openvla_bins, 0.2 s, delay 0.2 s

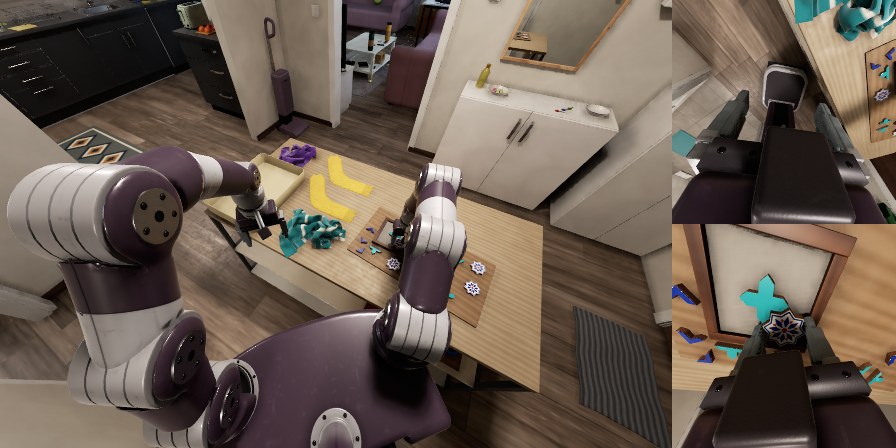R 279 76 969, 0 60 80, 99 12 -9, 56. L -198 36 647, 0 59 81, 96 -24 17, 94. Base. Camera 876, 0 -59 -81

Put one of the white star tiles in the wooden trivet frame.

128 128 129 128 128 128 141 128 128 128 128 128 128 255 128 128 128
